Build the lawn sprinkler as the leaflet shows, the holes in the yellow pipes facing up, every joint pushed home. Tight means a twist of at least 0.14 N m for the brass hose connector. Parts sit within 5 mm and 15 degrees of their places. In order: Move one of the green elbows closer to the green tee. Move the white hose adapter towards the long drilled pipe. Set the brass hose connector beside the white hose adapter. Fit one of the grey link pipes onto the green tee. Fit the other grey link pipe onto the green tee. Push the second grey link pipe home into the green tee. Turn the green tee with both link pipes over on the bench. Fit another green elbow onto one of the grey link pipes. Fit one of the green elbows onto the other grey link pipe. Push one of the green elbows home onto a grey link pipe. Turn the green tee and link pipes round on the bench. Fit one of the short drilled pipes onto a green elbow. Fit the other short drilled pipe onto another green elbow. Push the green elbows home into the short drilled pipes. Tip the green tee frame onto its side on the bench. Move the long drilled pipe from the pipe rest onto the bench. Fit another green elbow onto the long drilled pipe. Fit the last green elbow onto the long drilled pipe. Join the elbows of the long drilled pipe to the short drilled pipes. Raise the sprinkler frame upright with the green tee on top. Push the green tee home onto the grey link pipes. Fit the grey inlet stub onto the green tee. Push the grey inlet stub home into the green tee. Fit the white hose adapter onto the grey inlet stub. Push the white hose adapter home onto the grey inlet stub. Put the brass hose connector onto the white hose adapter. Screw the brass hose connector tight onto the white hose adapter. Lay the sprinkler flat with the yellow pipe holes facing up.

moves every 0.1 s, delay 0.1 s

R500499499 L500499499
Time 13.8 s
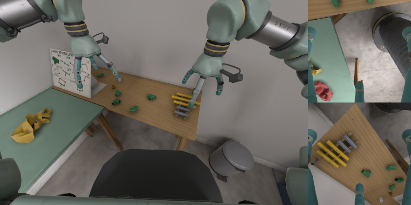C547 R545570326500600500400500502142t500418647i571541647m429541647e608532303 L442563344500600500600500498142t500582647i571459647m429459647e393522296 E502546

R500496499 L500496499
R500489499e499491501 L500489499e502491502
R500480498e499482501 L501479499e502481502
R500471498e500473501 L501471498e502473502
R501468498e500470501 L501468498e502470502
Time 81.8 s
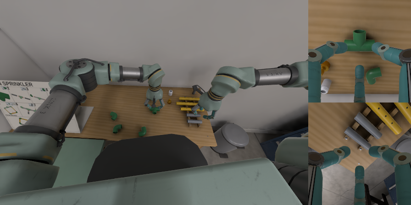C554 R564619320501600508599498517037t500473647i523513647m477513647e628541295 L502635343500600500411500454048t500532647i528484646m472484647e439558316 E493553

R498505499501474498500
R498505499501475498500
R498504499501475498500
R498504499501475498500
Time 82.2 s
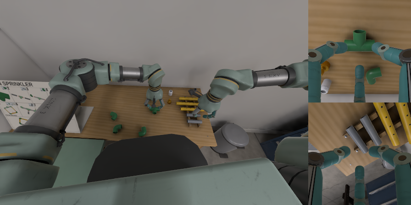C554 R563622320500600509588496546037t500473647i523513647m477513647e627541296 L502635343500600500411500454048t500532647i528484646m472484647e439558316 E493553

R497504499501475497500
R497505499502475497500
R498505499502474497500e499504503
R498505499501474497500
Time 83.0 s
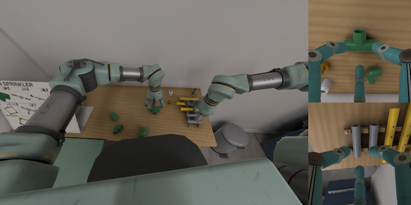C554 R562626320501599512551490586037t500473647i523513647m477513647e625542298 L502635343500600500411500454048t500532647i528484646m472484647e439559316 E493553

R498505499501475497500e499508502
R498504499501475497500e497504503
R498505499501475497500
R498507499501476497500e497503504
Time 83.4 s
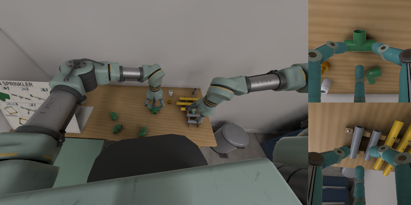C554 R562627320500599513525487596037t500473647i523513647m477513647e625543299 L502635343500600500411500454048t500532647i528484646m472484647e439558316 E493553

R498511499501480497500e498511504
R498514498501485498500
R499512498500491498500
R499507499500495499500
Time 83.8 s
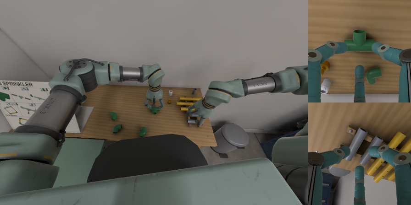C554 R562631320500599514507486599037t500473647i523513647m477513647e625545299 L502635343500600500411500454048t500532647i528484646m472484647e439558316 E493553

hold
R499499499
hold
hold
R500510500 L499510499501501500500
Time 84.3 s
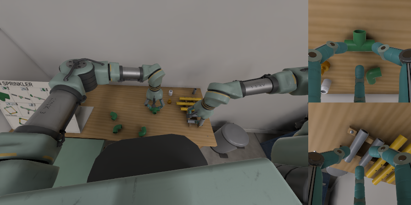C554 R562632320501599514504486599037t500473647i523513647m477513647e624546300 L502635343500600500411500454048t500532647i528484646m472484647e439558316 E493553

R500521501 L499520499
R500528502 L499527498
R499527503501501500500 L499526498
R499524503 L500524498
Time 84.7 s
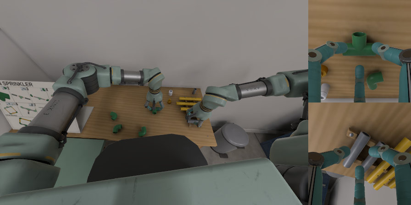C554 R562639321501599514505486599037t500473647i523513647m477513647e623550302 L502642343500600500411500454048t500532647i528484646m472484647e440563316 E493553

R499520502 L500521499
R499514500 L500515499
hold
L499502498
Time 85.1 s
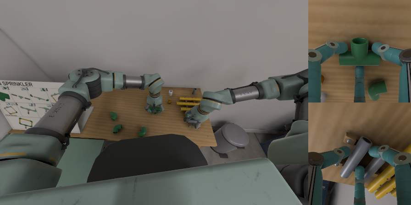C554 R561645322501599514505486599037t500473647i522513646m477513647e622554303 L503648343500600500411500454048t500532647i528484646m472484647e441567316 E493553

hold
hold
Ri502500501
Rt500510500
Rt500519499
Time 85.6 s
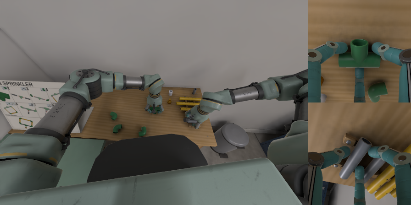C554 R561645322500599515505485599036t500474647i522513646m477513647e622554303 L502648343500600500411500454048t500532647i528484646m472484647e441567316 E493553

Rt500520497
R500500499t500521495m500499500
Rt500525491i501498500
Rt500524490i501496500m500496500
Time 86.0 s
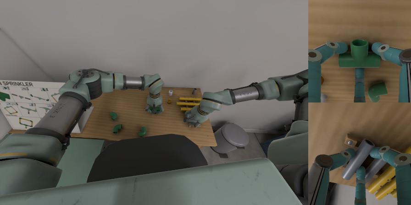C553 R561645322500599514505486599032t500484649i522516647m477517647e623554303 L502648343500600500411500454048t500532647i528484646m472484647e441567316 E493553

Ri500494499m500494499
Ri500492499m500492499
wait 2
Lt500495500i496502500m505503500
hold
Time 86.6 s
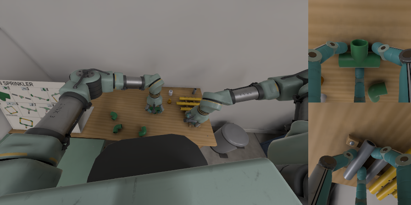C553 R562645321500599513505487599032t500487650i522518647m477518647e623554303 L503648343500600500411500454048t500532647i528484646m472484647e441567316 E493553

Lt500495500m505503500
Lt500495500i496502500m505503500
Lt500499500i496502500m501500500
Lt500501500i496502500
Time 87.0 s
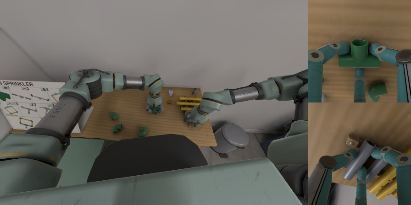C553 R562645321500599513505487599032t500487650i522518647m477518647e623554303 L503648343500600500411500454038t500526647i524486646m476487647e441567316 E493553

Li495502500
Li495502500
Li495503500
Lt500486495i483509492m519511492
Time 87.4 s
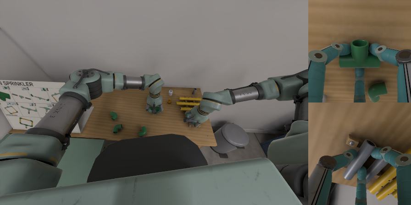C553 R562645321500599513505487599032t500487650i522518647m477518647e623554303 L503648343500600500411500454037t500527647i521488647m475486647e441567316 E493553

Lt500473487i469517478m534519478
Lt500465479i460522464m544524464
hold
Li462521467
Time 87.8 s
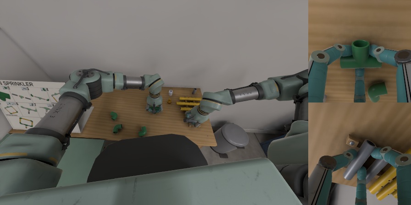C553 R562645321500599513505487599032t500487650i522518647m477518647e623554303 L503648343500600500411500454030t500523646i518491646m478487646e441567316 E493553

hold
Lm541524465
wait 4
L500499500
hold
hold
hold
L499499500
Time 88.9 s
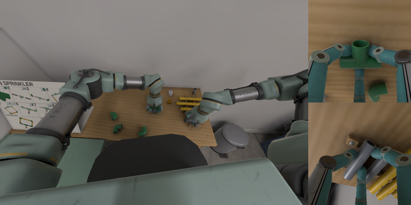C553 R562645321500599513505487599032t500487650i522518647m477518647e623554303 L503648344500600500411500454030t500523645i518491646m478487646e441567316 E493553

L499497500500501500500
L498489500500504500500t500469481i462520468
L498480499500508500500
L497477499501515500500
L496481498501520500500
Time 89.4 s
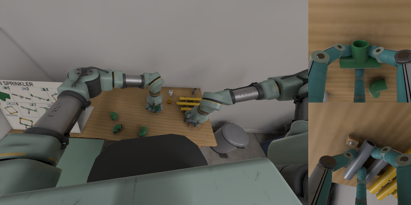C553 R562645321500599513505487599032t500487650i522518647m477518647e623554303 L502645344500600500409500459030t500523645i518491646m478487646e441566316 E493553

L495486498501524501500
L494491498501526501500
L494492498501526501500
L494494498502527501500
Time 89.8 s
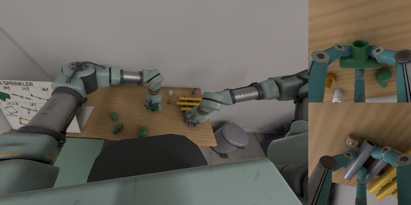C553 R562645321500599513505487599032t500487650i522518647m477518647e623554303 L501640343500600502401500483030t500523645i518491646m478487646e439561317 E493553

L494495498502526501500
L495496498502527501500
L495496499501526501500
L495497498501526501500
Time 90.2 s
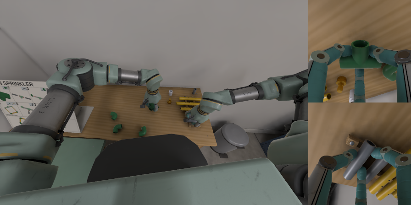C553 R562645321500599513505487599032t500487650i522518647m477518647e623554303 L500639343499600504401499512030t500523645i518491646m478487646e438558317 E493553

L494497498501526501500
L494497498501526501500
L494497498501527502500
L494498498501527502500
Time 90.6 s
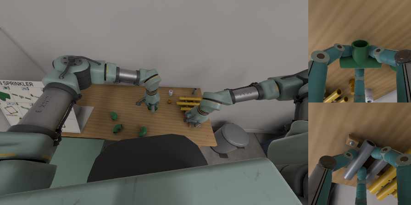C553 R562645321500599513505487599032t500487650i522518647m477518647e623554303 L498638342499600505408497539030t500523645i518491646m478487646e437555317 E493553

L495498498501527502500i461519468m542524465
R500499504 L495498498502526502500
L494498498502526502500
L494498498501526502500
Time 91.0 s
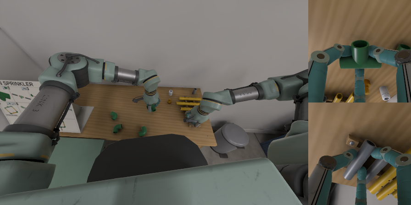C553 R562645321500599513505487599032t500487650i522518647m477518647e623554303 L497638342499600507423495564029t500522645i518490646m478487646e436553317 E493553

L494498498501526502500
L495498498501526502500
L495498498501526502500
L495498498501526502500
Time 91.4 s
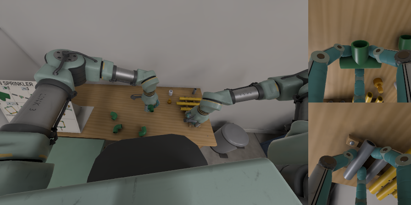C553 R562645321501599513505487599032t500487650i522518647m477518647e623554303 L495638342499600508444492583029t500522645i518490646m478487646e435551316 E493553

L495498498501526503500e499490499
L494499498501526503500e502491500
L494499498501527503500
L495498498501527503500
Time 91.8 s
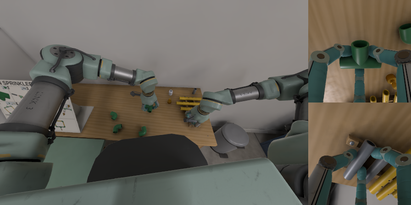C553 R562644321501599513505487599032t500487650i522518647m477518647e623554303 L493637341498599510470490595029t500522645i518490646m478487646e434548316 E493553

L494498498501526503500
R500499504 L494498498501526503500
L494498498502526503500
L495498498501526503500
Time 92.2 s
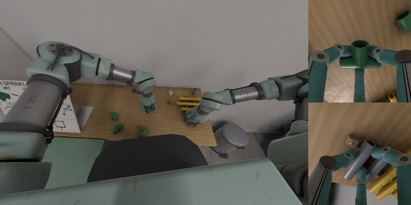C553 R562645321501599513505487599032t500487650i522518647m477518647e623554303 L492637341498599511498489599029t500522645i518490646m478487646e434546316 E493553

L495498498501526503500
L495498498501526504500
L494498498501526504500
L494498498501526504500
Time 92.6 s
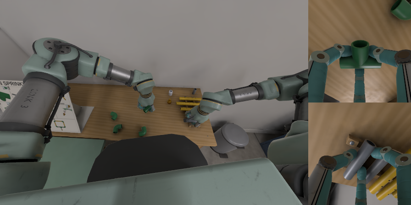C553 R562645321501599513505487599032t500487650i522518647m477518647e623554303 L490637340498599513530488595029t500522645i517490646m478487646e433543316 E493553

L495498498501526504500
L494499498501526504500
L494499498501526504500
L494498498501526504500
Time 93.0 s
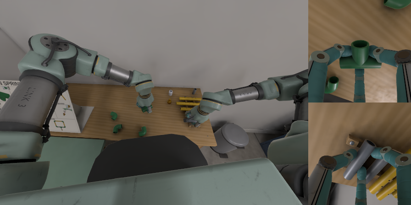C553 R562645321501599513505487599032t500487650i522518647m477518647e623554303 L489637340497599515553489584029t500522645i517490646m478487646e433541315 E493553

L495498498501526504500
L494498498501526504500t500469482i461519468m543523464
R500498504 L495498498501526504500
L495498498501526504500
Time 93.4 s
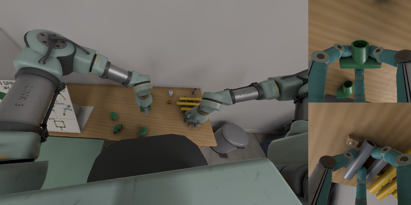C553 R562645321501599513505487599032t500487650i522518647m477518647e623554303 L487637339498599516575491566029t500522645i518490646m478487646e433539315 E493553

L494498498501526505500e504491499
L494499498501526505500e505491499
L494498498501526505500
L495498498501526505500
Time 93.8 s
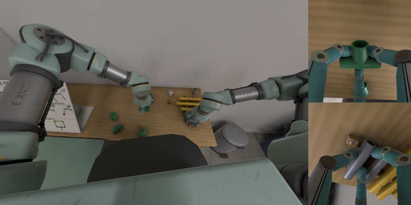C553 R562645321501599513505487599032t500487650i522518647m477518647e623554303 L486637339497598518592495539029t500522645i518490646m478487646e434535314 E493553

L495498498501526505500
L495498498501526505500
L494498498501526506500e496499499
L494498498501526506500e494500499
